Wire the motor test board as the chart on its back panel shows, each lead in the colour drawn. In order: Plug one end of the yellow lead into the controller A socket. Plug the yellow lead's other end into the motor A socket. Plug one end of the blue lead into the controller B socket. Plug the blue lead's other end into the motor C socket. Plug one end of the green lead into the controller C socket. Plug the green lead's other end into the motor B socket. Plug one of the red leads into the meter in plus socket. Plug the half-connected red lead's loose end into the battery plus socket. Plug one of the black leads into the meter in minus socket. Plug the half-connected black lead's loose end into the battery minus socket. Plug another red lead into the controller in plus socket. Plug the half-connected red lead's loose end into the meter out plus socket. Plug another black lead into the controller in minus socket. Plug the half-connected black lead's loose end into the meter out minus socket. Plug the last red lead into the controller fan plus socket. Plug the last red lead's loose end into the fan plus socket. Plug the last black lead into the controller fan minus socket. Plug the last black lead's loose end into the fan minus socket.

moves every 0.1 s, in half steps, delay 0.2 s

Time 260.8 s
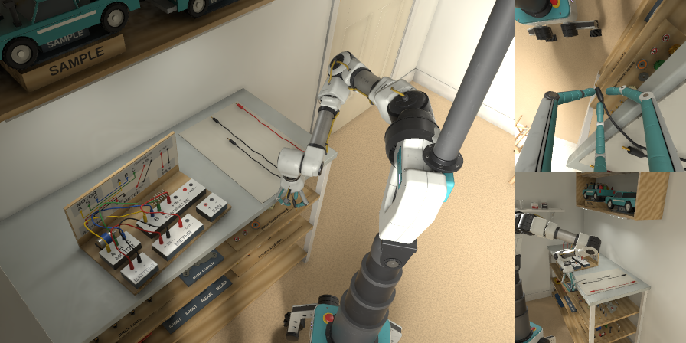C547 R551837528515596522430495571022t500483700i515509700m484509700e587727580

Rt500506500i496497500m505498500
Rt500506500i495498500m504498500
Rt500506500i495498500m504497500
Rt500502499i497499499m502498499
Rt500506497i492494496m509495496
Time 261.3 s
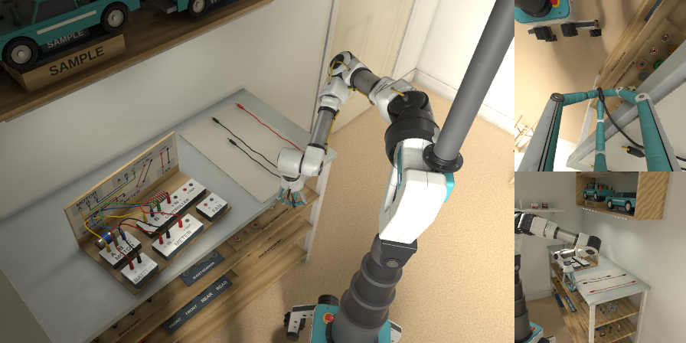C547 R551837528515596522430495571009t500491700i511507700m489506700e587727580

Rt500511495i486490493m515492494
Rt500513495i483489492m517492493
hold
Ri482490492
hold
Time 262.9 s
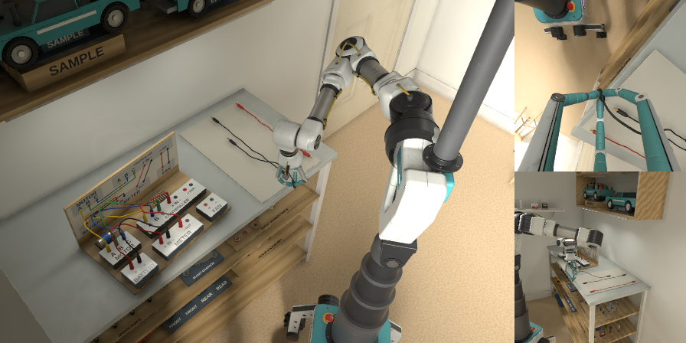C547 R547808533518597516424503565006t500493699i510505699m491505699e594712585

R450386556489472514500
R450386554491472516500
R450386554492474512500
R450386554490474510500
R446386550490472506500
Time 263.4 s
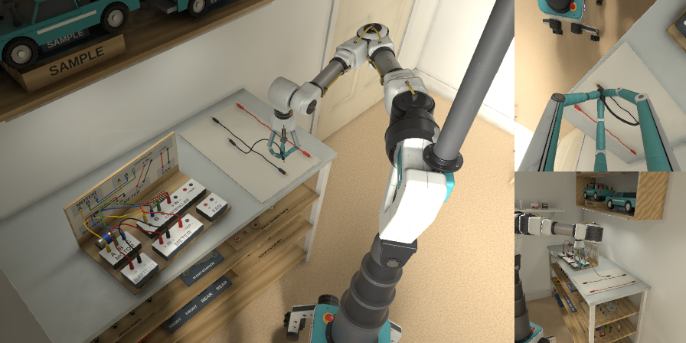C547 R535784545506599510413500548006t500494699i510506700m492506699e607703587

R442386542490468506500
R439386522492464506500
R438388498494460506500
R439396470496456506500e448472492
R442408446500454508500e438466490
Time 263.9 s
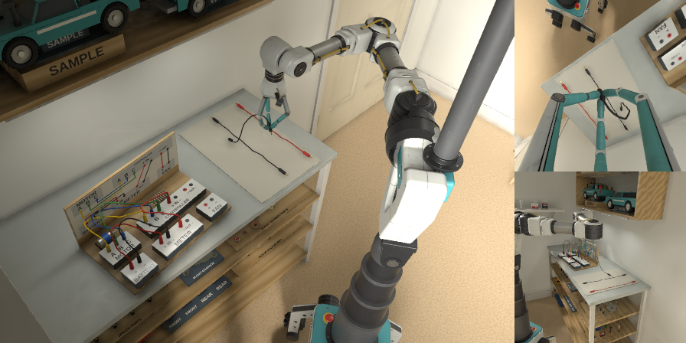C547 R522761552499600503403499526006t500494699i510506700m492506699e605698587

R445420426504454508500e430470487
R447430412506454508500e429474485
R450436404506456508500
R452440402506456508500t501510496i481491491
R456442396504454510500
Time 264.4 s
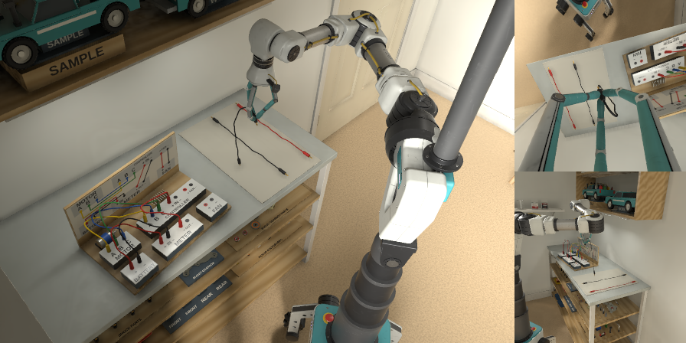C547 R509744538493600503401493492006t500494699i510506700m492506699e589692584

R458448390504454510500
R465452383504454508500
R471458377504456506500e422472459
R479466371502458506500e426470455
R487474367500460506500
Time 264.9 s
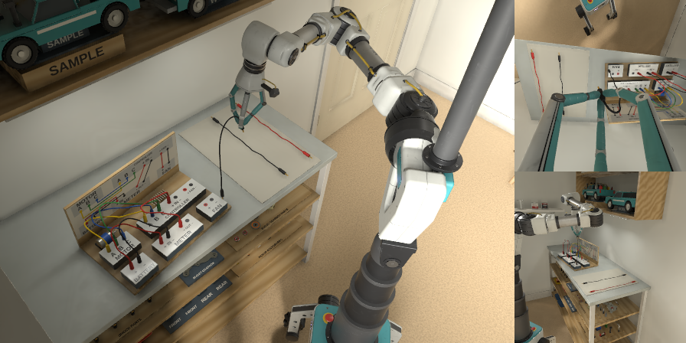C547 R500733515486599503409488460006t500494699i510506699m492506699e570686576

R495484364500462504500
R503490364500464502500
R509498362500466502500
R515506364500468500500e432486437
R517520367500468500500
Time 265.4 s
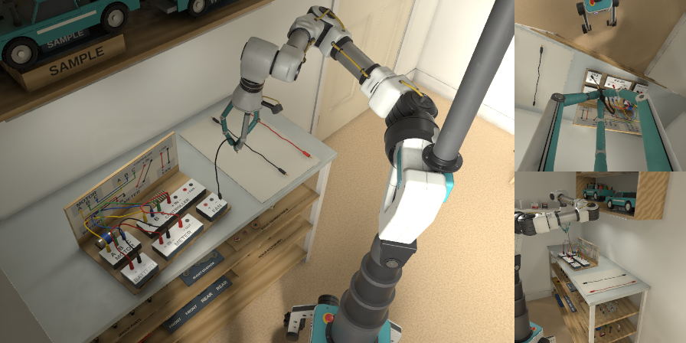C547 R498730486483599500424487436006t500494699i510506699m492506699e553680564

R517536373500468498500t501509497
R514562386502468496500
R512586404504468494500
R509606432506470492500
R506620456506472492500
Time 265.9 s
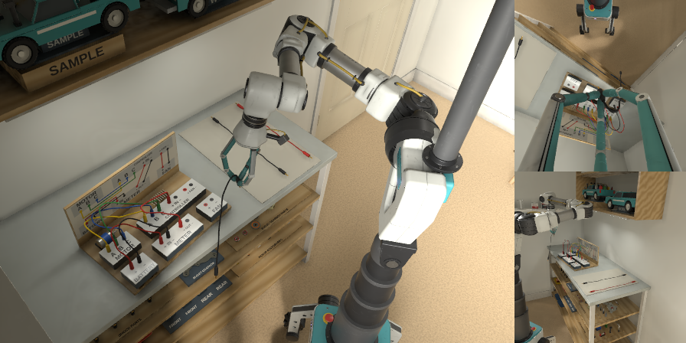C547 R500740460485599497441489420006t500493699i510506699m492506699e538682548

R503628480506476492500e480568487
R498632498508480492500
R489630516506480494500
R477624529504482496500
R460610550500482500500
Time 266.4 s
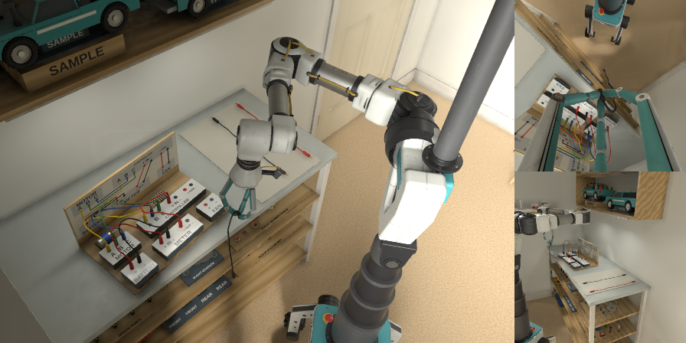C547 R500767456492600501456497410006t500493699i510506699m492506699e532696543

R443592566498484504500
R429566581492488508500
R420544591490490510500
R414528597486492511500e556514564
R410520599485494513500
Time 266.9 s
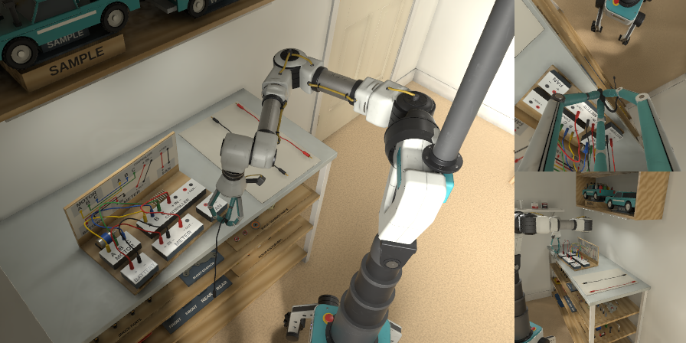C547 R488786470490599497467494406006t500493699i510506699m492506699e540708553

R408516596483494513500
R408512596483494513500
R408512596484494511500
R410514597486494511500
R410516595485494513500
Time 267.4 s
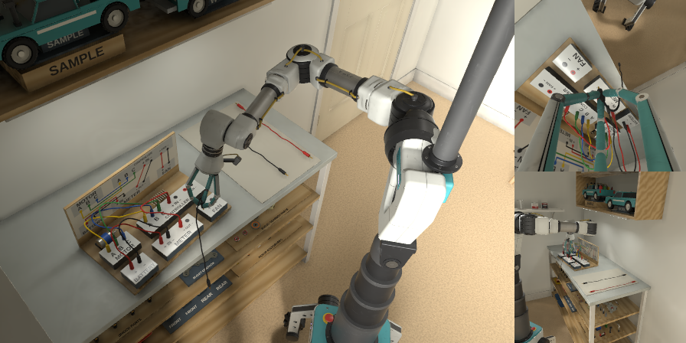C547 R468790491483597484472480406006t500493699i510506699m492506699e549710563

R414522593486496511500e514514509
R425532579490496510500
R441544564494498508500
R458550540
R473544527
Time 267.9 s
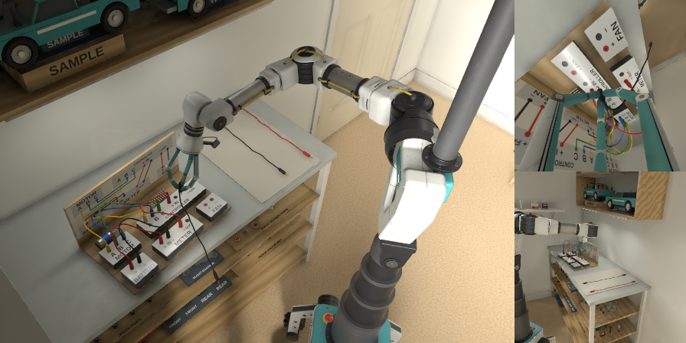C547 R450796509477594474478469408006t500493699i510506699m492506699e551714563

R487530514500500502500
hold
hold
hold
hold
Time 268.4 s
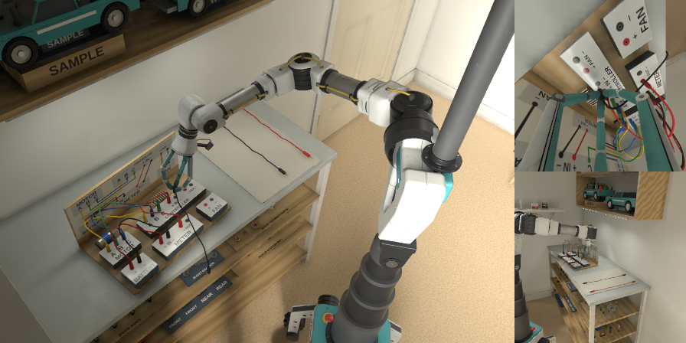C547 R446802513475593474478468408006t500493699i510506699m492506699e550717562

hold
hold
hold
hold
hold
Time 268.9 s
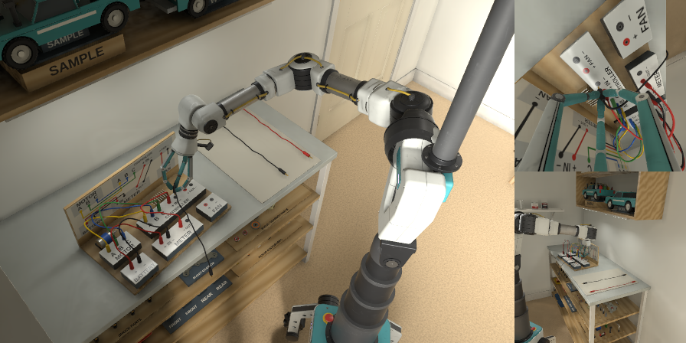C547 R446803513475593474478468408006t500493699i510506699m492506699e550717562

hold
R502496496t501509497i480491491
hold
hold
R506500500498500498500
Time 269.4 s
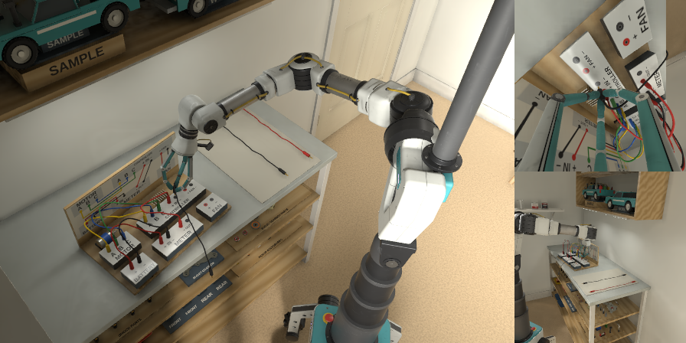C547 R446802513475593474478468408006t500493699i510506699m492506699e550717562

R508504502496500496500
R506508502
R502508498
R498506494
R496506494
R498506496
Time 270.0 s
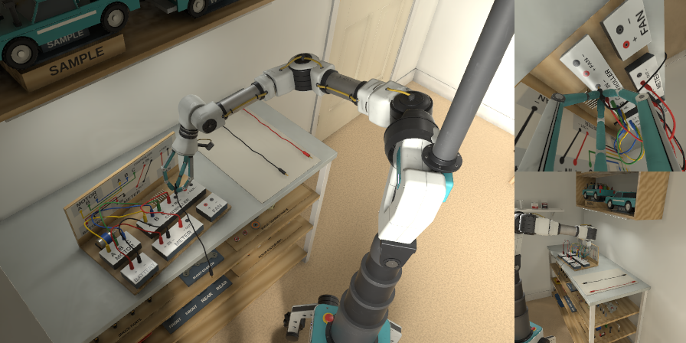C547 R447804513477593472478467408006t500493699i510506699m492506699e550718561

R500508498
hold
hold
hold
R500498494510500490500
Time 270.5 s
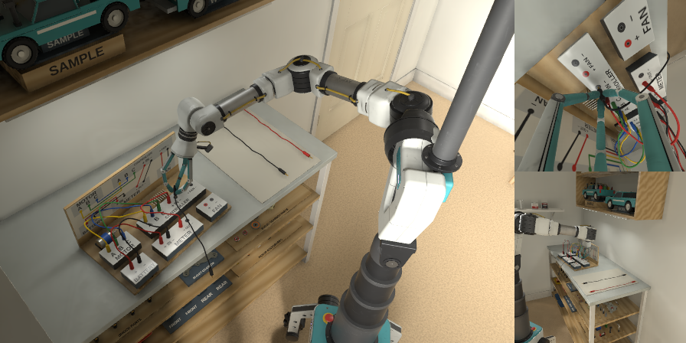C547 R447806513477593472478467408006t500493699i510506699m492506699e549719561

R498496492521500483500
R494496488531500477500
R494496490533500475500
R496496492533500473500
R496498492531502475500e433484415
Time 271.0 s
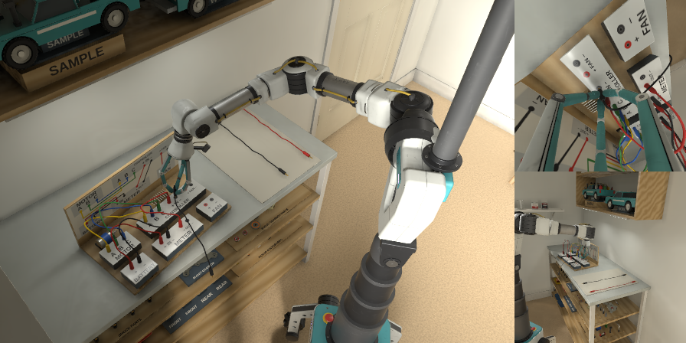C547 R446806513486598483475480405006t500493699i510506699m492506699e541716553

R498502494523500483500e452488436
R502508496514500491500t501507498i482493493m512494496
R506514500t501508497i480492492m514493494
R506516502t501509497m515493494
Rt501509496
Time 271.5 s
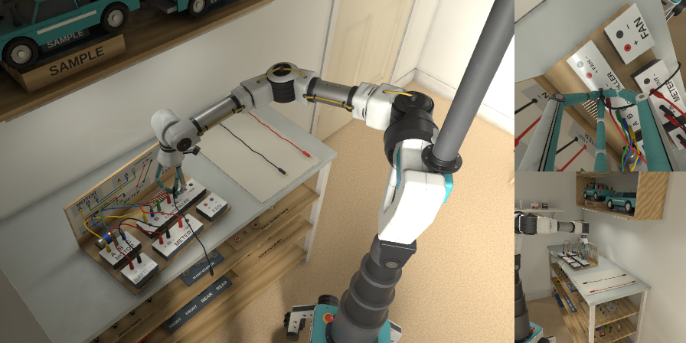C547 R446806513500600500474500404006t500493699i510506699m492506699e532714541

R502510500t501509497
hold
hold
R504512500t501511495i475488488m518492493
R504518500t501516493i470485485m523489490
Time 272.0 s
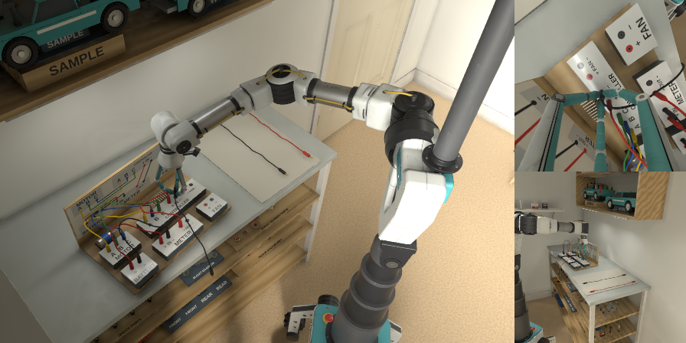C547 R446808513500600500474500404005t500494699i510506699m492506698e532715541

R506522500t501516493m524489489
R506526500t501516493i471486486
R506530500t501516494
R506532500t500518493i475485489m523485490
R508532500
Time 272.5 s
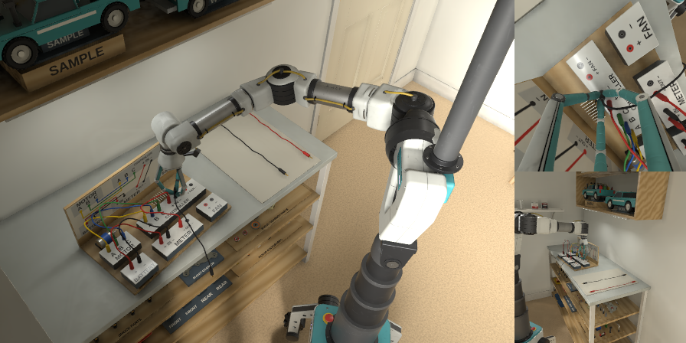C547 R446809513499600500474500404005t500495698i510506698m493506697e532715541

hold
hold
R506518500t500509497i487492496m512493496
R506512498t500499500i500500501m501500500
R504506498500500500500i501500500m499500500
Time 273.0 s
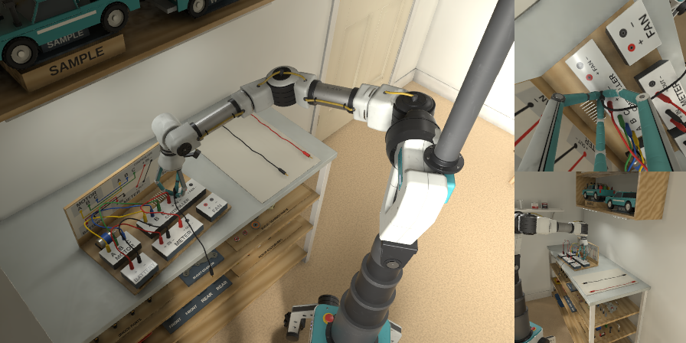C547 R446810513499600500474500404005t500495698i510506698m492505698e532716540

R502496496t500498500i501500500m499501500
R502472498t500498500i501501499m500501499
R508452502500502502500t500497500i502501500m499501500
R521438519502512502500t500488501i508505500m492505501
R537430531506524502500t500485501i510506500m489506501e528460551
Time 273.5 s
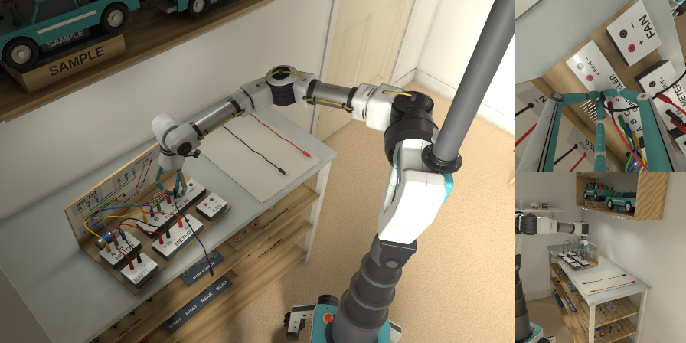C547 R447807514499600500473500404012t500491698i513508699m488507698e533715542

R551436524508534502500i507504501
R562448502508540504500i502501501m497501501
R569466467508544506500t500498500
R574478441508546508500
R575486423508546508500
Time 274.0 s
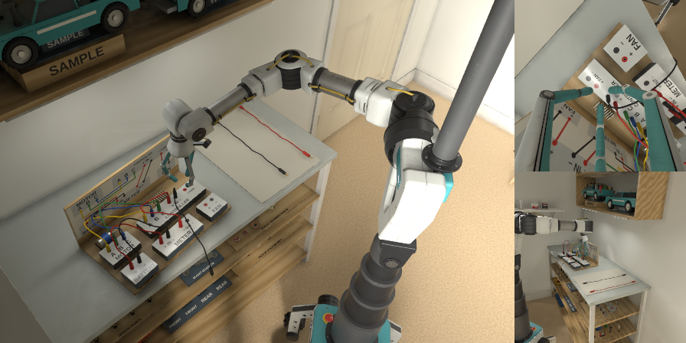C547 R456796516497600506452503413035t500476699i521512700m479512700e540708553

R575488417508544508500e506498506
R575488417508544508500m499500500e498498498
R575488417508544508500e492496492
R575488419508546508500
R573490419508546508500
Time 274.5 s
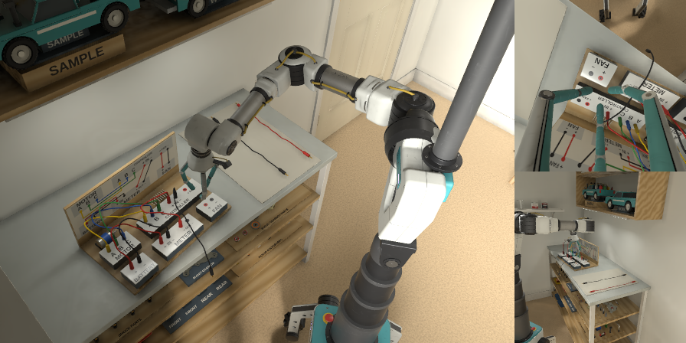C547 R472794500493599513426504433035t500476699i521512700m479512700e541707555

R569496417508546508500
R561502414508546510500
R551510412506544512500
R541516412505544514500
R532526409505544514500e461526432
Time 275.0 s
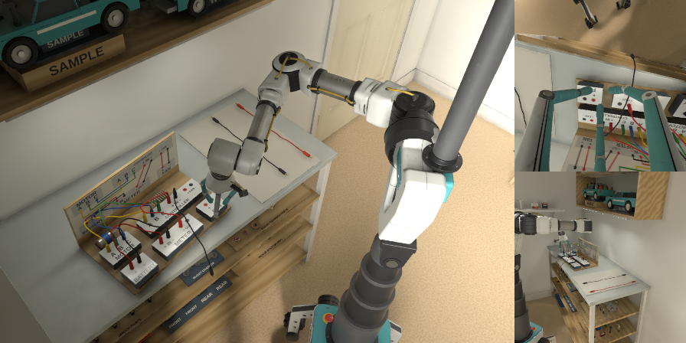C547 R485793483491597521408500462036t500476699i521512700m479512700e535710547

R524532407505544514500
R518536407505544516500
R516538405505542516500
R514540408505542518500
R514542410505542518500
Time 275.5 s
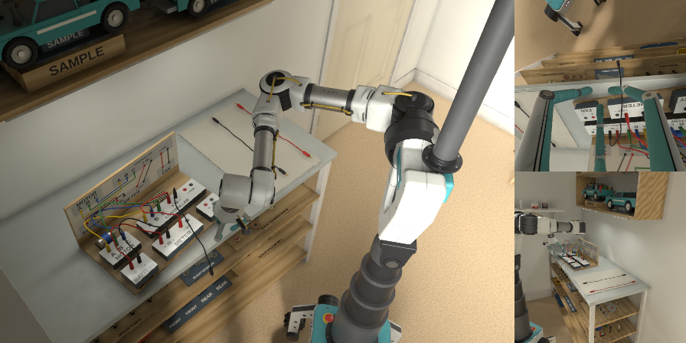C547 R490800464489595529401490493036t500476699i521512700m479512700e526717529

R511550420505542518500
R509560428505542518500
R504574440503542520500e499554422
R500586452503542520500
R495600466503540522500
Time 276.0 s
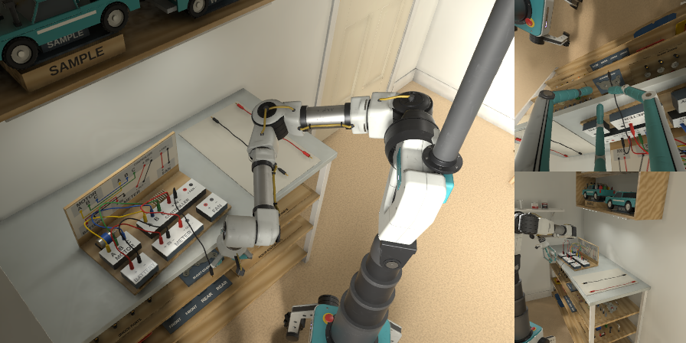C547 R492812448487592537405478523036t500476699i521512700m479512700e523729509

R493612476503540522500
R490618488503538522500e524570445
R488616496503536522500e526564449
R490596500503528518500
R492572500501520514500
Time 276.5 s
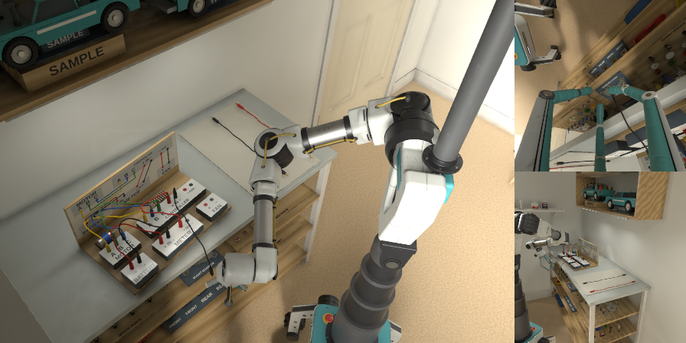C547 R489837444485588544423462550036t500476699i521512700m479512700e527743496

R496540498500512508500
hold
hold
hold
hold
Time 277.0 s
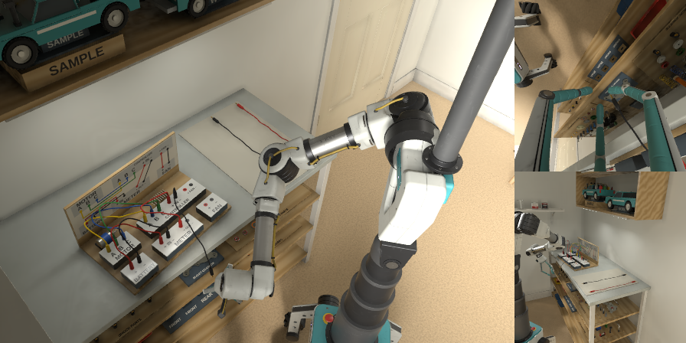C547 R488845444484588546428458556036t500476699i521512700m479512700e530748491

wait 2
R493500520496500496500t500501501m501500500
R484504541492502490500
R467504571489502486500t500501500
R457504582487502483500e495480568
R451502576e494478554
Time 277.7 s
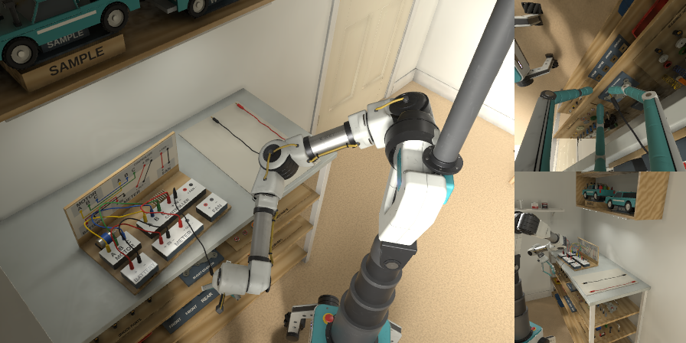C547 R486846450489590543427464558035t500477700i521512700m479512700e530748497

R458500556494502494500
R473498529
hold
hold
hold
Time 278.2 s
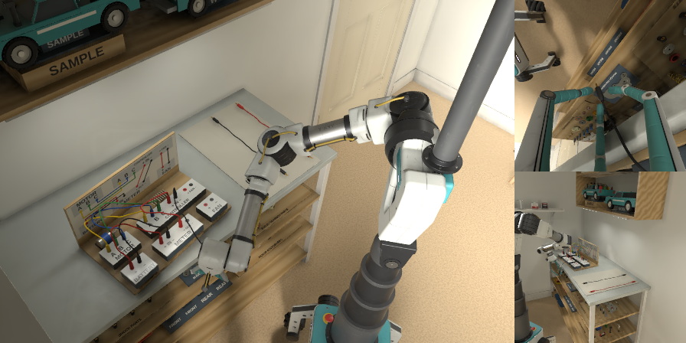C547 R479846461494592539426470560034t500477699i521512700m479512700e529744505

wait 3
R502494492t500501500i498499500m502499500
R503490486t500506498i492495497m508495497
R503490484t500502500i498498500m502499500
Rt500504499i494496498m506497498
Rt500510497i487492496m513492496
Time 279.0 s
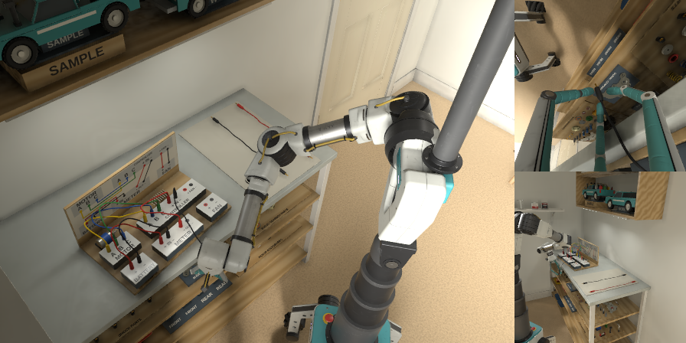C547 R479845460494592539426470560024t500481698i516509698m485509698e529744504

Rt500501500i498499500m502499500
Rt500496502i506504502m494503502
Rt500493503i509506503m491506503
Rt500500501i500500501m500500501
Rt500505500
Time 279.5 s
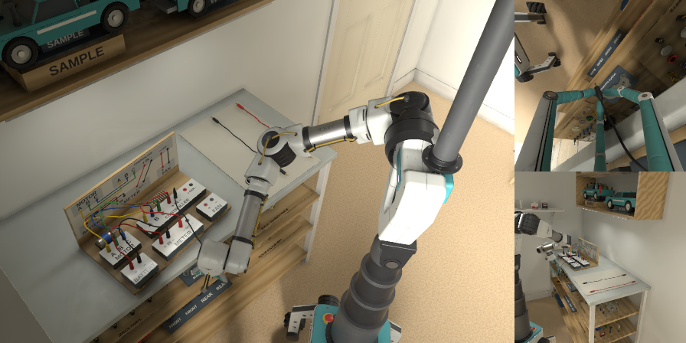C547 R479845459494592539426470560025t500480700i516510699m484509699e529744504

Rt500506500
Rt500505500i496498500m504498500
Rt500505500i496498500m504498500
Rt500506500i496498500
Rt500505500i496498500m504498500
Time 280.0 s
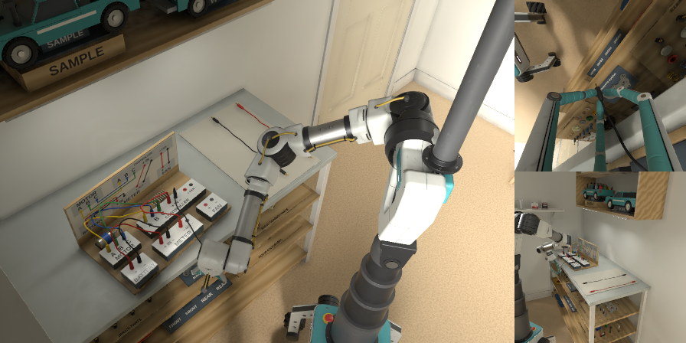C547 R479845459494592539426470560012t500488700i511506699m489506699e529744504

Rt500502499i497498499m503498499
Rt500506497i491494496m509494496
Rt500511495i485491493m515491493
Rt500513495i484491493m516491493
hold
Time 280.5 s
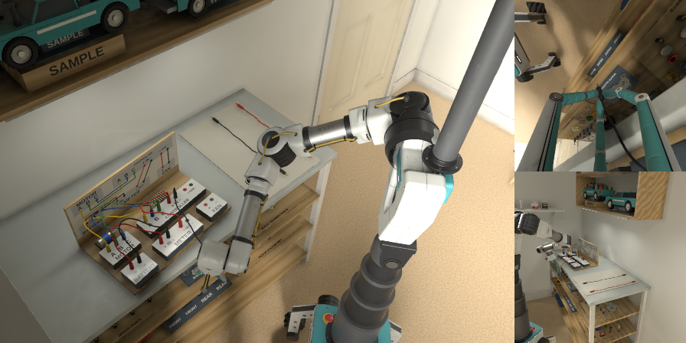C547 R479845459494592539426470560007t500490699i509505699m491505699e529744504

Rt500511496i484491493m515492494
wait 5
R512486488
R521472479500496500500
R525440477500488500500
R521412485498480500500e485456537
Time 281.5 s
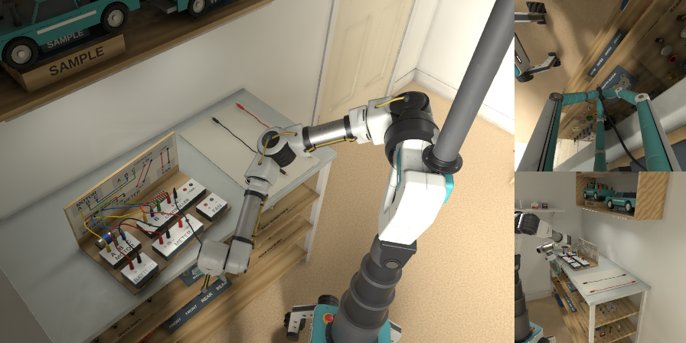C547 R480844459494592539426470560007t500491699i509506699m492505699e528744504

R514388497498472500500m515493494e482440551
R508376504498468500500e484430559
R506372508498464500500e488428560
R502370508498464500500e490424558
R502370510496464500500e494424558
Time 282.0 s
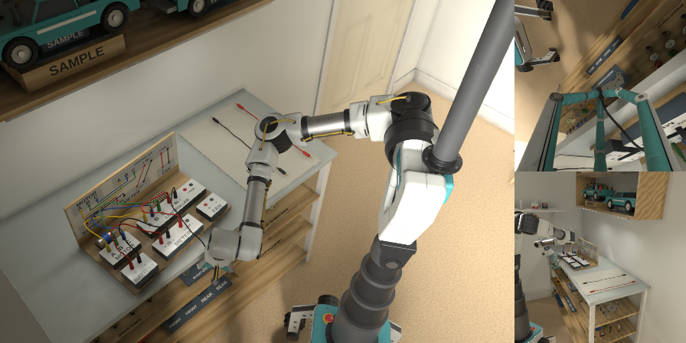C547 R482824457487593535416470546007t500491699i509506699m492505699e525732515

R500372512496464500500e498424556
R491380522498460500500e505426564
R481392535498458500500e513430571
R466416553498458500500e523442577
R453440568496458500500e533452583
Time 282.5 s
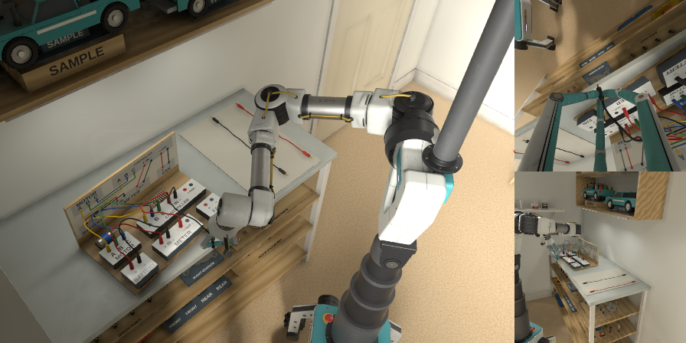C547 R481798460477593527407471522007t500491699i509506699m492505699e526716528

R439468582496458500500
R430490591496458500500
R428510593498462500500
R433524585498466502500i483491493m516494494
R447542566498476502500
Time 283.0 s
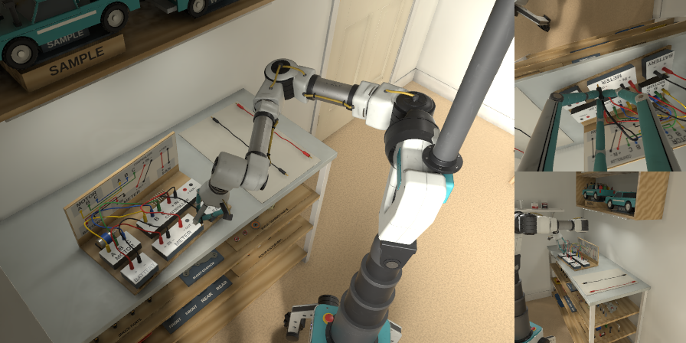C547 R469789475470594516405471493007t500491699i509506699m492505699e534709545

R464554545498484502500
R479556525e510524508
R487548514
R494532506
hold
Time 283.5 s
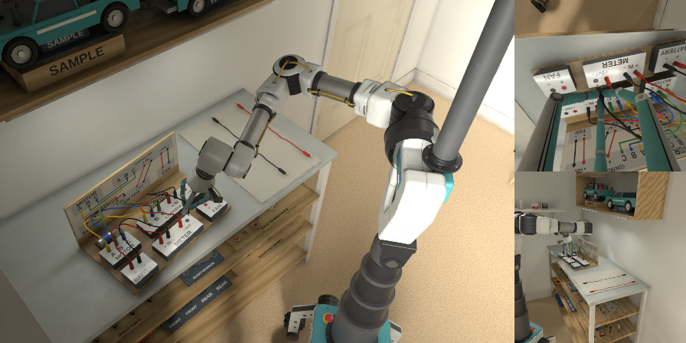C547 R459798487468594510407471479007t500491699i510506699m492506699e538714550

hold
hold
hold
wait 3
Rt500510497i482492492m515492494
hold
